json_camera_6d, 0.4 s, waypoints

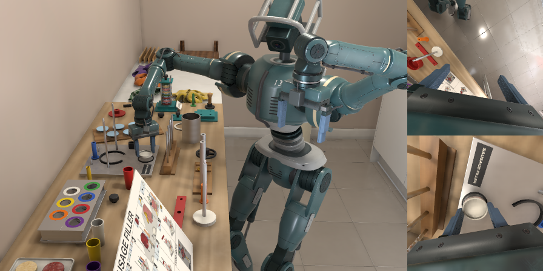R -235 64 1656, -1 90 44, -88 20 -43, 54. L 246 -15 1042, -1 90 43, 68 32 -66, 110. Base. Camera 826, 1 -90 -43
{"right": {"position": [-0.235, 0.064, 1.656], "rotation": [0.475, 0.388, -0.790, -0.880, 0.203, -0.429], "gripper": 0.054}, "left": {"position": [0.246, -0.015, 1.042], "rotation": [0.734, -0.291, 0.614, 0.679, 0.323, -0.659], "gripper": 0.110}, "base": [0.000, 0.000, 0.000]}

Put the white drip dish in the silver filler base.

{"right": {"position": [-0.235, 0.069, 1.658], "rotation": [0.474, 0.388, -0.790, -0.880, 0.204, -0.428], "gripper": 0.044}, "left": {"position": [0.246, -0.015, 1.042], "rotation": [0.734, -0.291, 0.614, 0.679, 0.323, -0.659], "gripper": 0.110}, "base": [0.000, 0.000, 0.000]}
